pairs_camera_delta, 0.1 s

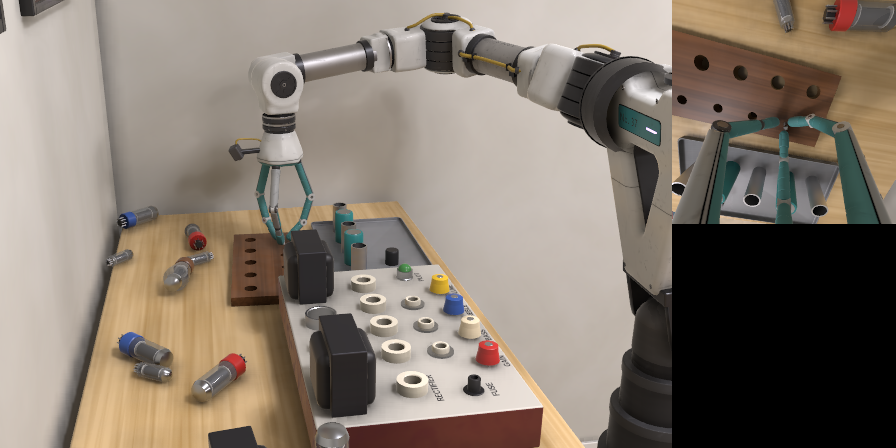R -100 23 1510, 1 94 34, 17 -33 93, 15, tips 0 -15 199, 12 7 199, -11 6 198. Base. Camera 570, -1 -94 -34

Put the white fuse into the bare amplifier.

position x=+0 y=+1 z=+1 grip=-10 thumb thumb_x=+0 thumb_y=+4 thumb_z=-2 index index_x=-5 index_y=-2 index_z=-2 middle middle_x=+5 middle_y=-3 middle_z=-2 | base forward=+0 left=+0 turn_left=+0.0
